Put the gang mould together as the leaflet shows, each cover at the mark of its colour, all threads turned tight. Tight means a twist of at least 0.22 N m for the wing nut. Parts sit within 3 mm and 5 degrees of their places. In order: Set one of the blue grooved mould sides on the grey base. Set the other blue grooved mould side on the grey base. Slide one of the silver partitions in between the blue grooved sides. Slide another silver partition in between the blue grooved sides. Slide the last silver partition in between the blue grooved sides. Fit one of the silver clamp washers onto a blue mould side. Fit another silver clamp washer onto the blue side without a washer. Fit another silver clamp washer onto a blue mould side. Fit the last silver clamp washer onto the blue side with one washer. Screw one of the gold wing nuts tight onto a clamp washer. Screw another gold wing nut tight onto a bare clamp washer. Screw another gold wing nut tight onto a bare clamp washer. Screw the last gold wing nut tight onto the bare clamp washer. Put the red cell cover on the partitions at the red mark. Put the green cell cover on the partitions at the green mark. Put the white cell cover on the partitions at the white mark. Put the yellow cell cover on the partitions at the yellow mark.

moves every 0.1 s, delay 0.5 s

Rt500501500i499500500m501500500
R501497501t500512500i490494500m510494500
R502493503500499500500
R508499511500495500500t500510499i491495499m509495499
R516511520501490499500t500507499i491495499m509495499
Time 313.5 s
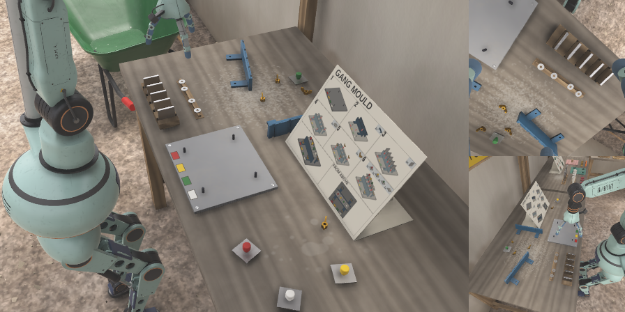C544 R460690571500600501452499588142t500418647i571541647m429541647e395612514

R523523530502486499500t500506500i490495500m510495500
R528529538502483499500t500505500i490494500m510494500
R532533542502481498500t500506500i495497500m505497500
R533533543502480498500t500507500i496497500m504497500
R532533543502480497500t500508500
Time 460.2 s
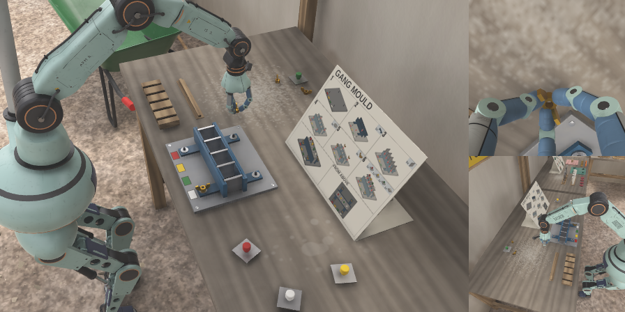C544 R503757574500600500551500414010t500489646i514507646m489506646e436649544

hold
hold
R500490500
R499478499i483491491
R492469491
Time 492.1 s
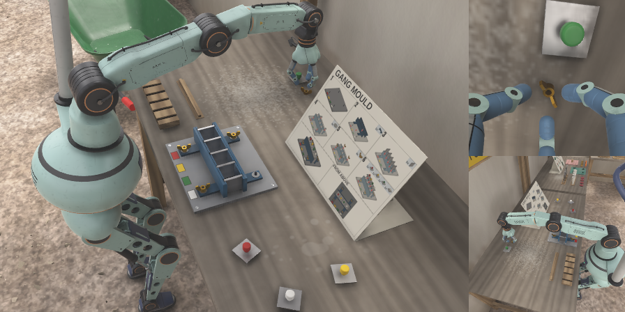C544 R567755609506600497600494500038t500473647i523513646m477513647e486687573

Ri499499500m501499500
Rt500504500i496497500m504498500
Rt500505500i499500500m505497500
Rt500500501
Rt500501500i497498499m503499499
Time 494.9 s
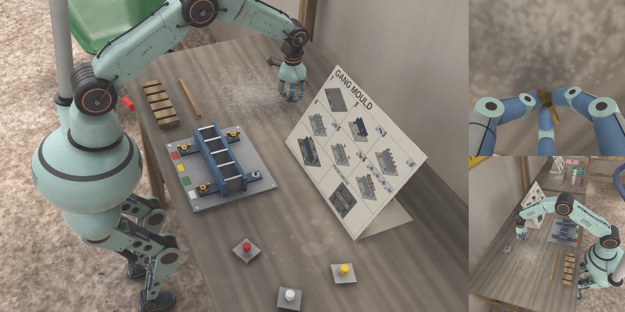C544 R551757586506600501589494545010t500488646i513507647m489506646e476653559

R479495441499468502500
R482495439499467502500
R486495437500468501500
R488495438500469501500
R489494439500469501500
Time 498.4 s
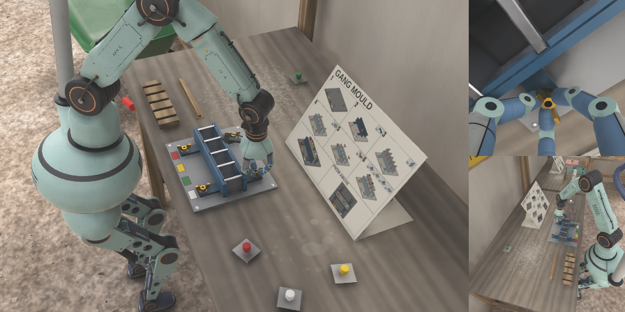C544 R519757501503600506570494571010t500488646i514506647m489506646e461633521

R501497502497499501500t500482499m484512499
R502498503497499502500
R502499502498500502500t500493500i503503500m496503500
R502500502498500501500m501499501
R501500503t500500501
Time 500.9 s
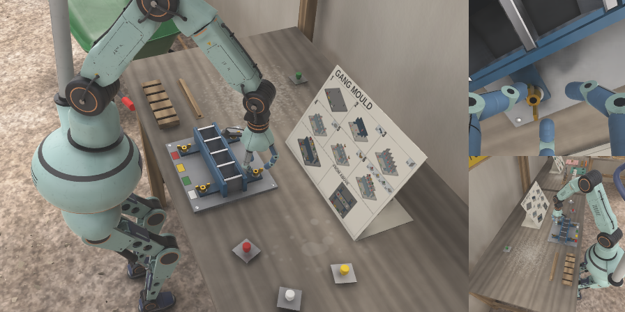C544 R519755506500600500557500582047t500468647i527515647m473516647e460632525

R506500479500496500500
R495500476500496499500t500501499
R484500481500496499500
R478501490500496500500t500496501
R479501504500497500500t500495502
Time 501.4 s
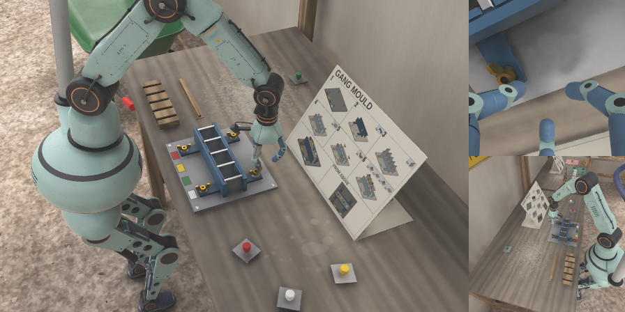C544 R527755512499600500552501585047t500468647i527515647m473516647e463634528

R483500515500497500500t500495502
R493500522500497501500
R504500524500497501500
R514501518500497500500
R520501510500497500500
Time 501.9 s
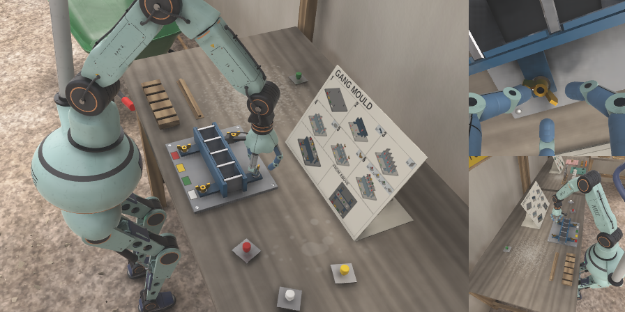C544 R521755503500600500546500589044t500472645i527515647m473516647e462633524

R520500497501496500500t500505499
R516500485501496500500t500505499
R505500478500496500500
R494500476500496499500
R484501482500497499500
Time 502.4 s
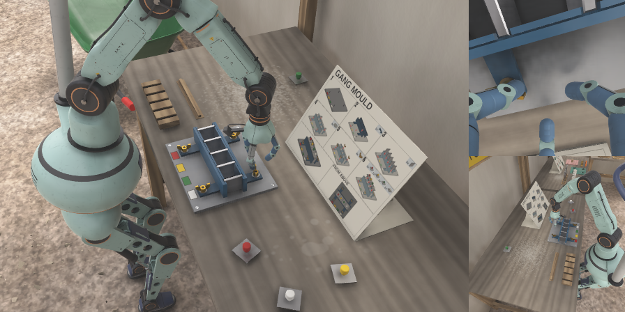C544 R522756513500600500541501591049t500465648i527515647m473516647e461632528

R478501491500497500500t500496501
R479500504500496500500t500495502
R484500516500497500500t500496501
R494500523500497501500
R504501524500497501500
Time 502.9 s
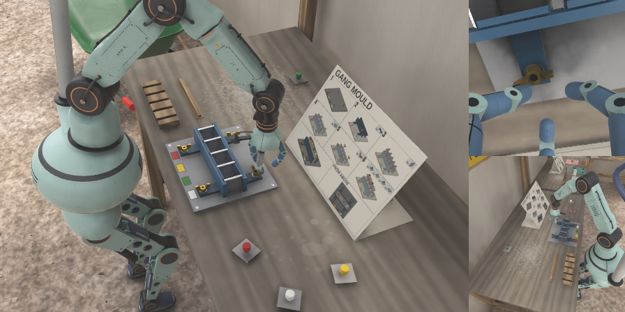C544 R525756505500600500534500594043t500473645i527515647m473516647e464634525

R514501518500497500500
R520500509500497500500t500504499
R519500496500496500500t500505499
R515500484500496499500t500504499
R504500478500496499500
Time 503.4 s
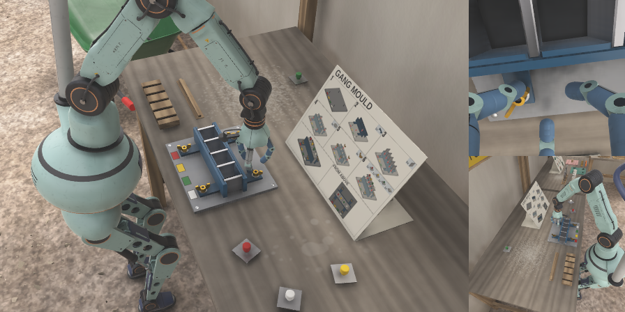C544 R518756511500600500528500596049t500465648i527515647m473516647e459631527

R495500478
R492501485500504500500t500497501
R494501492500513500500t500495502
R498501494500529500500t500494502
R501501495500544500500t500494502
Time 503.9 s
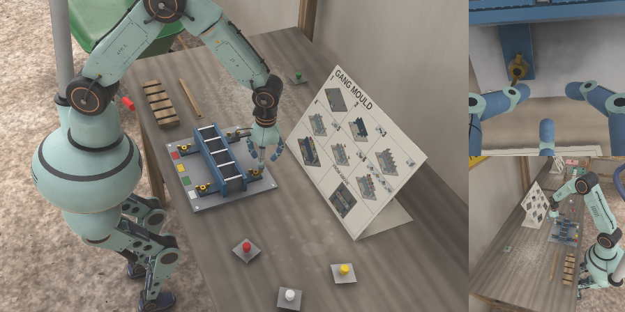C544 R525756510500600500521500598044t500472646i527515647m473516647e463634527

R500501497500548500500t500495501
R498500499500548500500
R497500501500547500500t500497500
R497500503500544500500
R496500505500529501500
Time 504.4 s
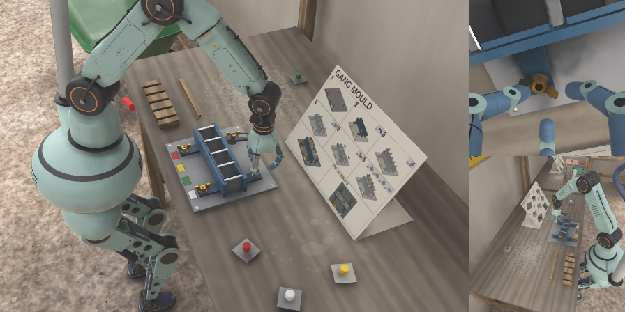C544 R523756503500600500549500587045t500471647i527515647m473516647e463634524

hold
hold
hold
hold
R498500501501505501500
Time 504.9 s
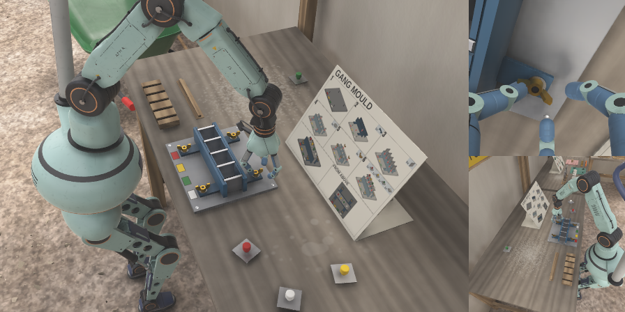C544 R524756501501600499597499522047t500468647i527515647m473516647e463634523

R499498494501507501500
R500489494t500498501
R500479496500503500500t500504500i496498500m504497500
R499469491500504500500t500506500
R497466483500506500500t500506500
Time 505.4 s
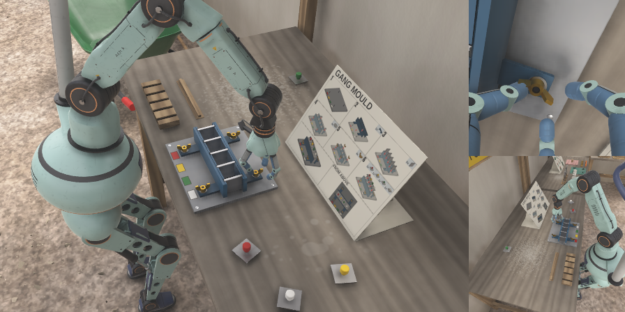C544 R524756500500600499598500519046t500468647i527515647m473516647e463634523

R493477467500511500500t500505498i494497498m505497498
R491490451500515500500t500502500i499499500m501500500
R490501445500517500500
R489507445500518500500
R489509444500518500500
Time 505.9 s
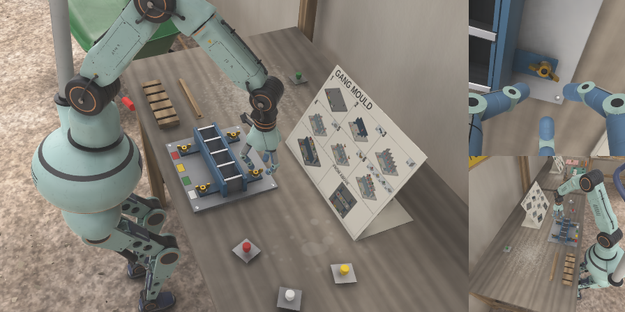C544 R523745496500600500599500510040t500472647i524514647m476513647e459631522

R489510444499517500500
R489510444499517500500
R490509446499517500500
R491508454499515500500
R492508462499512500500
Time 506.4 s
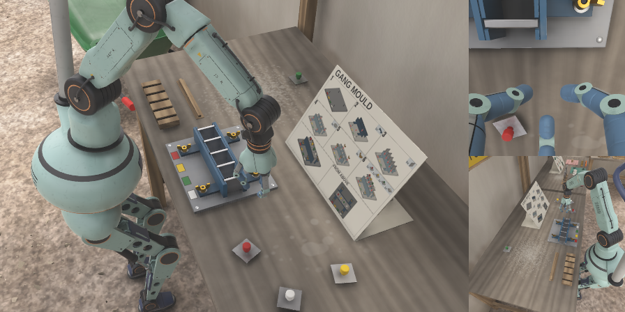C544 R518743469500600501598500480035t500474647i522512647m478513647e457632512

R495510476499508500500
R498511491
R500507498
hold
R500501500500500500500
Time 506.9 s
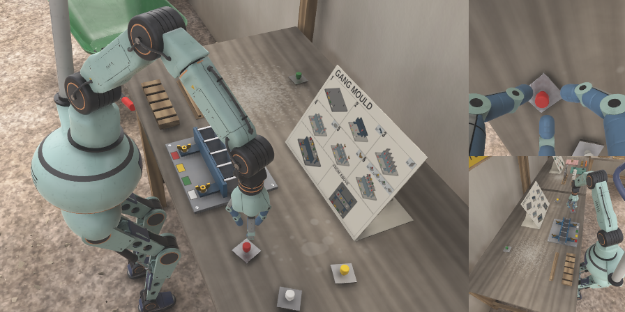C544 R512748440500600501587500452035t500474647i522513647m478513647e459640496

hold
R501501500
R501509500
R500518499t500506500i495497500m505497500
R500520499
R500517499t500506500i495497500m505497500
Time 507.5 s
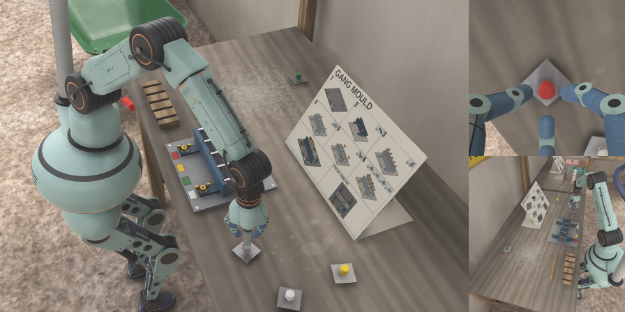C544 R511752436500600500585500447035t500474647i522512647m478513647e460644491

R500510500t500506500i495497500m505497500
Rt500506500i495497500m505497500
R500500500t500501500i495497500m505497500
Rt500503499i498499499m502498499
Rt500508496i491495495m509494495
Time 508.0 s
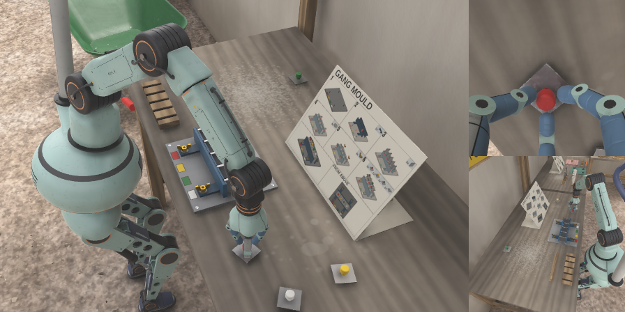C544 R511759436500600500585500447026t500480647i518510647m482511647e462647489

Rt500514493i484491490m516491490
R500498500t500517491i480489487m520489487
R500488500i481490488m519489488
R499475501
R498463507500501500500
R496456517500502500500
R491462534500504500500
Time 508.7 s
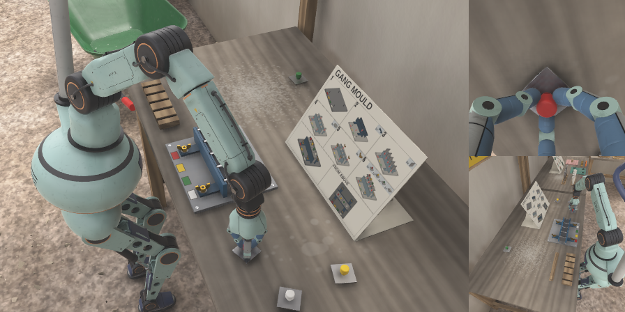C544 R511761436500600500585500447017t500484647i514508647m486508647e463648488

R486476549500505501500
R484486556500506501500
R484492557500507500500
R483494559501507500500
R483495558501506500500
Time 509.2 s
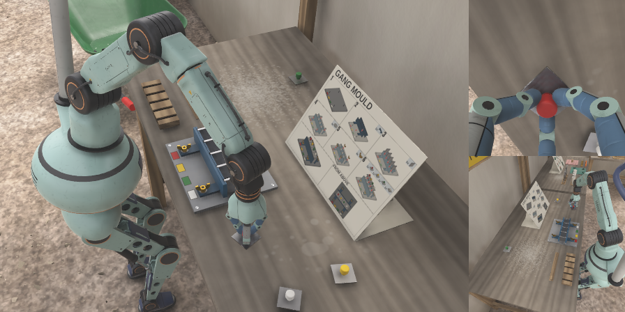C544 R510746439500600500584500446016t500485646i514508646m486508647e458640494

R483495558501506500500
R484495558501507501500
R484495558500507501500
R484495558500506500500
R483495558501506500500
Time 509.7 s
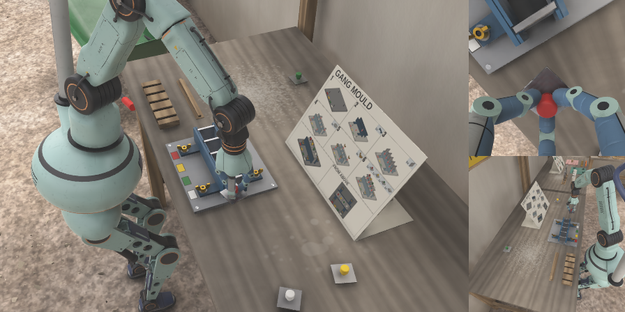C544 R502738469500600499577499437016t500485646i514508646m486508647e447625515

R484495557501507500500
R485495557501507500500
R485496555501506500500
R488503544501505500500
R492512531501503500500
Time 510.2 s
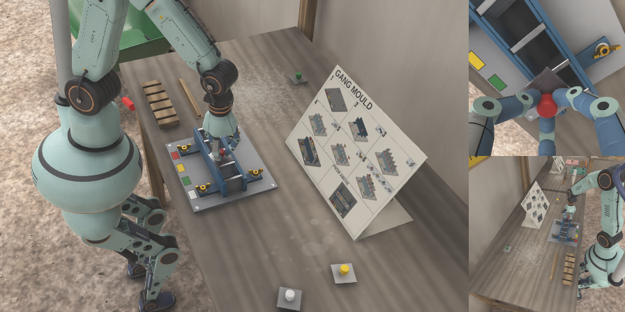C544 R493735501500600498569499428016t500485646i514508646m486508647e432617531

R497518516
R499518505
R500511500
R500503500
R500500500t500515493m519488488
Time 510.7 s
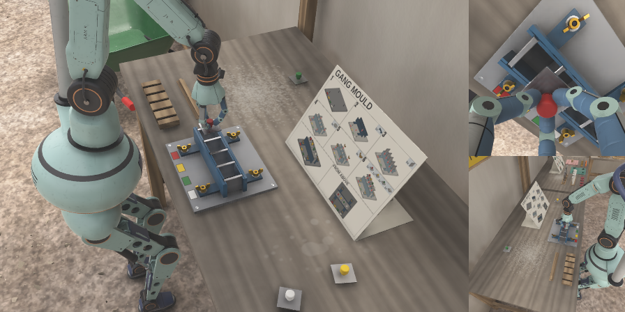C544 R485734531501600498560498420016t500485646i514508646m486508647e420613538

hold
hold
R501503500501501501500
R501507501
R501508501
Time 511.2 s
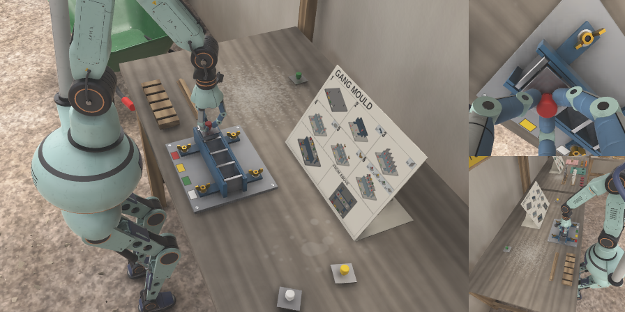C544 R484741535501600499559499419016t500485646i514508646m486508647e424614538

R500507500
hold
R500500500
hold
hold
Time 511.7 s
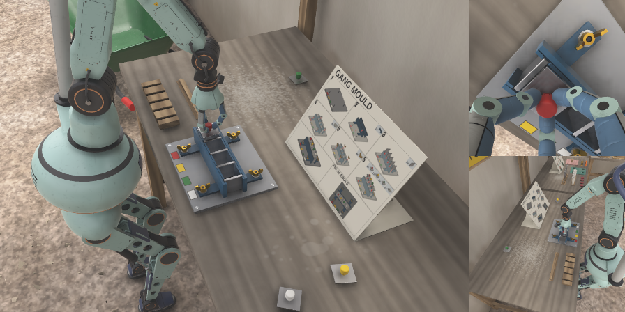C544 R484743535500600500559500419016t500485647i514508646m486508647e427615538

R500499500t500508497i490495495m510493495
R500497500t500501500i499500500m501500500
Rt500498500i502501500m498501500
Rt500496499i503502499m497502499
Rt500496499i503502499m497502499
hold
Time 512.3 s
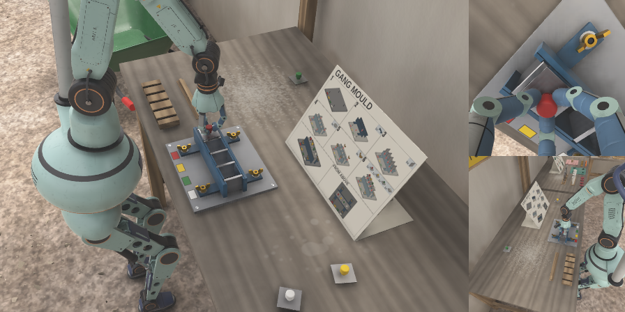C544 R484745535500600500559500419016t500485647i514508646m486508647e428615538

R500498500m499501500
R500489500t500499500
R502479502t500495500i505503500m496502500
R508475510501499500500
R517478520501498500500
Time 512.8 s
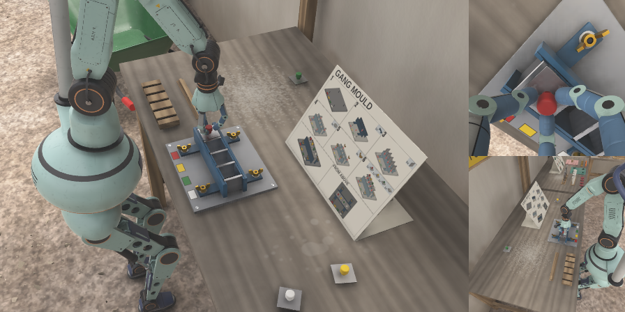C544 R484744535500600500559500419024t500480646i517510646m482511646e428615538

R528488532501496499500
R535501541501495499500
R537507544502495499500
R537509545502494499500
R537509545502494498500
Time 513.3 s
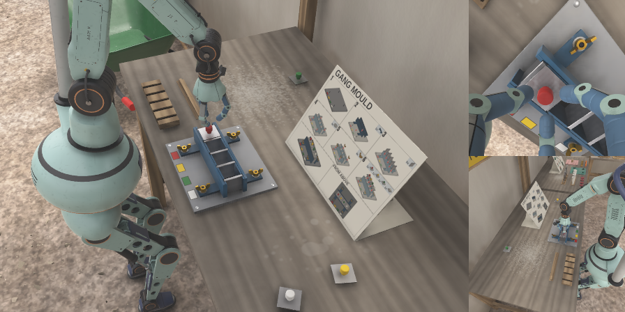C544 R487735538500600501559501420034t500475646i522512646m479513646e422614538

R538510545503495498500
R537509545503495498500
R537509545502494498500
R538510545502494498500
R538510545502495498500
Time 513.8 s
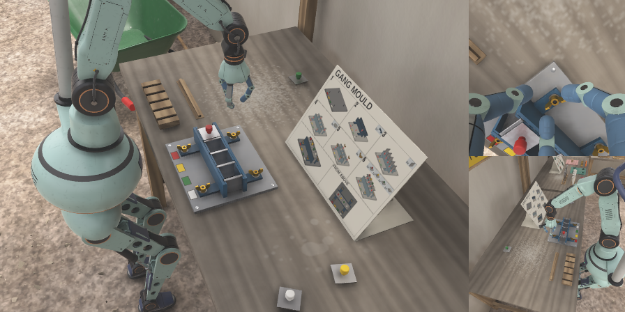C544 R506736561501600503567501426036t500474646i523513646m478513646e436619542

R538510545502495498500
R538510545502494498500
R538510545503494497500
R538509544503495497500
R537509544502495498500
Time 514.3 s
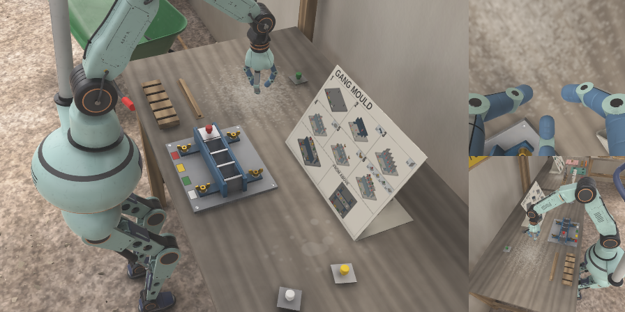C544 R527741586503600506574502433036t500474646i523513646m478513646e455630553

R537510543502494498500
R533509539502495498500
R527508531501496498500
R517511519501498498500
R508513509
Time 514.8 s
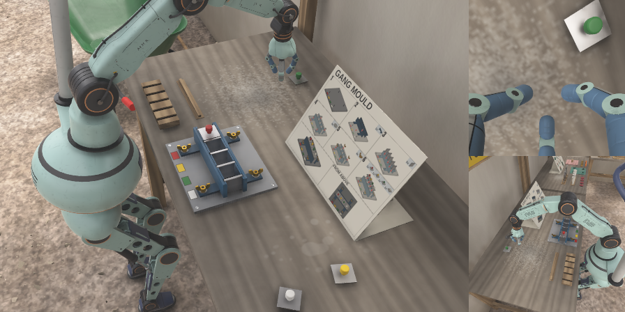C544 R547745611505599510581501441036t500474646i523513646m478513646e470649566

R503508502
hold
hold
hold
R504509499
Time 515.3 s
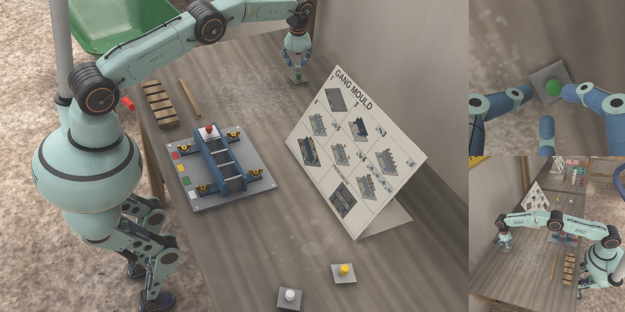C544 R561750627507599511585500447036t500474646i523513646m478513646e481679576

R508517499t500504500i497498500m504498500
R507520500
R503517501t500504500i497498500m504498500
R500510501t500504500i497498500m504497500
R500503501t500504500i497498500m504497500
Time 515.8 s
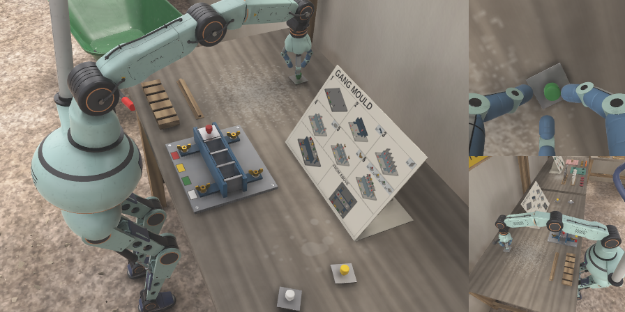C544 R561752627507599512585500447036t500474646i523513646m478513646e482681577

Rt500504500i497498500m504497500
Rt500504500i497498500m504498500
Rt500499500i497498501m500500499
Rt500499500i496498501
Ri496498500
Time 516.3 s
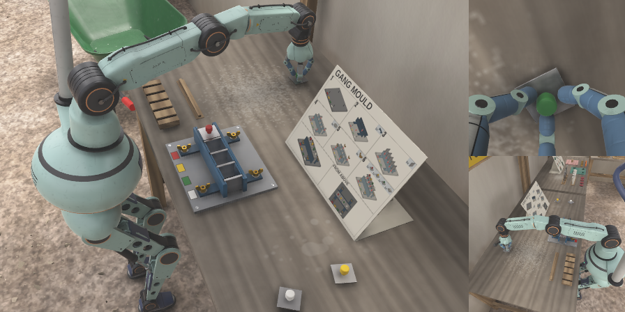C544 R564760627507599512585500447025t500480646i519511646m483510647e484689577

Rt500503499i496498498m504498499
Rt500508497i492496495m509495496
Rt500508496i491495494m510494495
R500500500500499500500t500509496i489494494m511494495
Rt500510496i487493493m513493494
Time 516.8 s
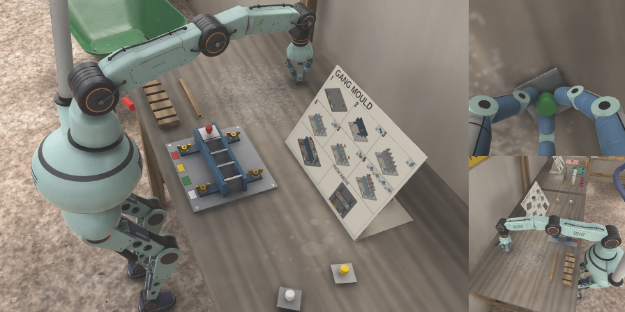C544 R564760627507599512585500447020t500481647i515508647m484509646e484690577

hold
hold
Rm512492493
R499498499
R499491498
R498483496
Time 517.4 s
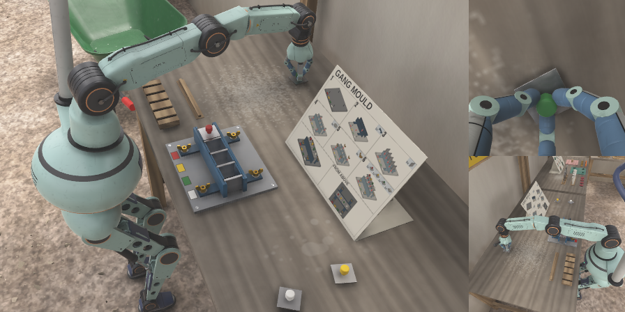C544 R564760627507599512585500448017t500484646i514507646m486509646e484690577

R492483485t500511495i486493492m515491492
R484488473500501500500t500513494i484492491m516490491
R478489462499501500500t500514493i482491490m518489489
R472489453
R469489448499500501500i483491490
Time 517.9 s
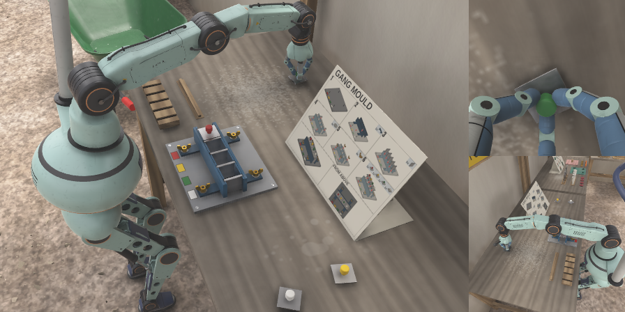C544 R563758627507599512585500448016t500483646i514507646m486508646e484688577

R468489446499501502500
R468490446
R469490447
R469490447498501502500
R469489447
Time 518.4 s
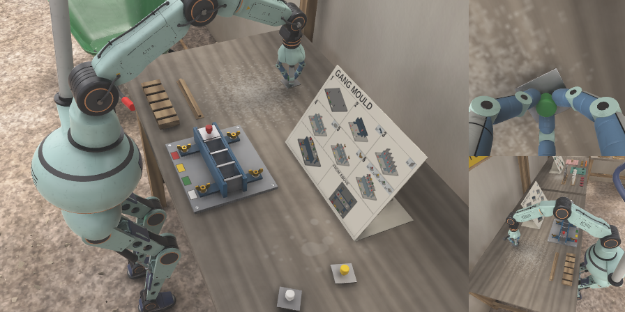C544 R553751608508599511585499447016t500484646i513507646m486508646e476659567

R470490448
R469490447499501502500
R469489447498501502500
R470489447
R470490448
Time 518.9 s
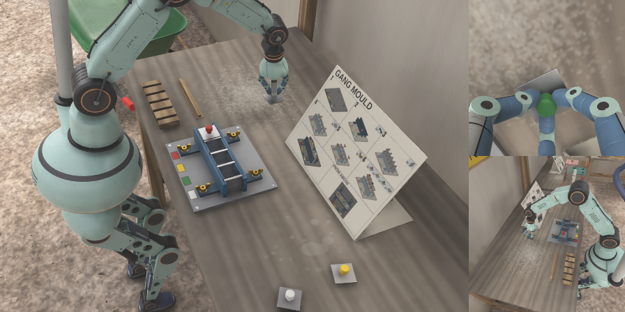C544 R536746579507599510584500445016t500484646i513507646m486508646e463637553

R470490447499501501500m519490488
R470490448498501502500
R470490447
R471490448
R472490449499501501500
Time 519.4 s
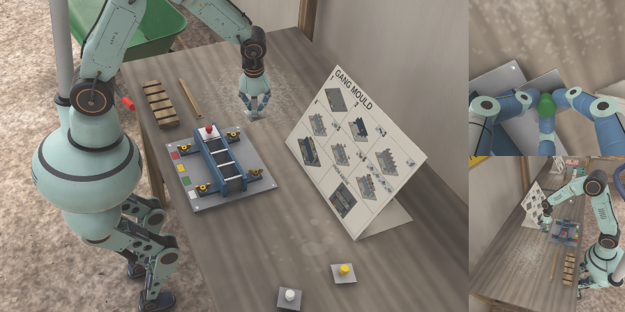C544 R519740549506599509583500445016t500484646i513507646m486508646e448624541

R475496456498501502500
R481505467
R489513479
R496519491
R500515499
